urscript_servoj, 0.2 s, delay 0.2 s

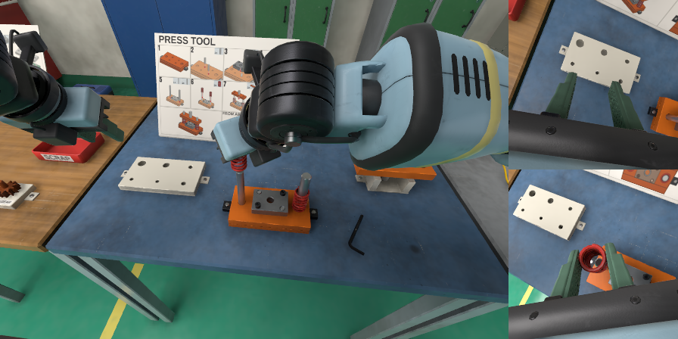R joints 123 16 -84 110 -116 74 61, 502 76 194, 51 39 -77, 61 -80 0, 31. L joints 133 70 -89 128 74 -86 -113, 493 323 207, 54 8 -84, 15 -99 1, 42. Torso joints 401. Base. Head 7 46. Camera 196 9 457, 69 8 -72, 12 -99 0
servoj([2.1546, 0.2708, -1.4687, 1.9121, -2.0243, 1.2880, 1.0634]) # right
rq_move(184) # right
servoj([2.3248, 1.2132, -1.5471, 2.2316, 1.2960, -1.5033, -1.9733]) # left
rq_move(159) # left
set_torso([0.401])
set_base([0.000, 0.000, 0.0000])
set_head([0.1196, 0.7978])

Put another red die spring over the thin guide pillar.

servoj([2.1163, 0.2742, -1.4969, 1.9180, -2.0727, 1.2676, 1.0660]) # right
rq_move(255) # right
set_base([0.000, 0.000, 0.0001])
set_head([0.1177, 0.7974])
